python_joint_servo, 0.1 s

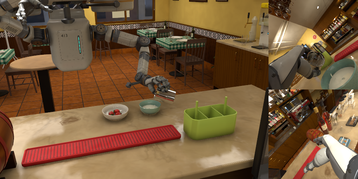R joints 132 45 -79 114 -105 99 -28, 457 -122 500, 72 50 -48, 47 -86 -19, 96, tips 15 -12 123, 21 106 124, 4 106 125, -13 107 122, -28 104 102. L joints 40 71 -79 91 -59 -54 135, 546 403 99, 80 26 -54, -55 -3 -84, 59, tips 17 -10 125, 21 -84 125, 4 -86 126, -12 -83 121, -27 -77 110. Torso joints 829. Camera 1588 -3 559, -90 23 -36, 26 97 -3
right.servo_j([2.306, 0.792, -1.387, 1.993, -1.831, 1.733, -0.488])
right.gripper.move(0.096)
right.move_thumb(0.015, -0.012, 0.123)
right.move_index(0.021, 0.106, 0.124)
right.move_middle(0.004, 0.106, 0.125)
right.move_ring(-0.013, 0.107, 0.122)
right.move_little(-0.028, 0.104, 0.102)
left.servo_j([0.701, 1.235, -1.381, 1.593, -1.026, -0.936, 2.348])
left.gripper.move(0.059)
left.move_thumb(0.017, -0.010, 0.125)
left.move_index(0.021, -0.084, 0.125)
left.move_middle(0.004, -0.086, 0.126)
left.move_ring(-0.012, -0.083, 0.121)
left.move_little(-0.027, -0.077, 0.110)
torso.move(0.829)

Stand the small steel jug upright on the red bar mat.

right.servo_j([2.306, 0.793, -1.387, 1.994, -1.831, 1.733, -0.488])
left.servo_j([0.716, 1.271, -1.355, 1.625, -0.923, -0.843, 2.391])
left.gripper.move(0.045)
left.move_thumb(0.019, -0.054, 0.112)
left.move_index(0.020, -0.058, 0.121)
left.move_middle(0.004, -0.070, 0.123)
left.move_ring(-0.012, -0.079, 0.121)
